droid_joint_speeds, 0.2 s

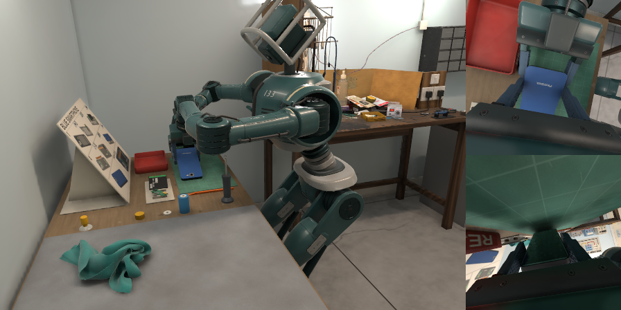R joints 83 63 -102 115 -36 36 -79, 391 -89 37, -1 89 -45, -100 -1 -1, 74. L joints 89 16 -85 103 -89 72 -2, 391 -82 63, 1 -38 -92, -100 -1 -1, 75. Torso joints 260. Base. Camera 499 1144 480, -21 -92 -33, -97 24 -4

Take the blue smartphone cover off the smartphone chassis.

[0.00, 0.00, 0.00, 0.00, 0.00, 0.00, 0.00, 0.42, 0.02, 0.02, 0.02, 0.02, 0.03, 0.02, 0.00, 0.41, 0.000, 0.000, 0.000, 0.00]
